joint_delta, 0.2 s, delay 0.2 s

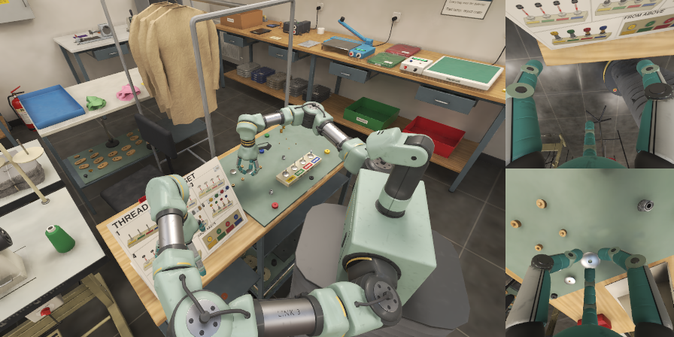R joints 100 47 -95 92 -120 111 93, 531 -288 887, 0 0 -100, -10 99 0, 27, tips 0 -21 146, 20 11 146, -18 10 146. L joints 114 38 -96 90 -113 122 -79, 516 214 1006, 0 0 -100, 0 -100 0, 142, tips 0 82 147, 71 -41 147, -71 -41 147. Torso joints 249. Base. Camera 181 517 1664, 29 -70 -66, -93 -36 -3

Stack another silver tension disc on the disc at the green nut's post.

R563677490677497559471485t500506498i492496497m508495496 L500499500499500500499500 B500500500
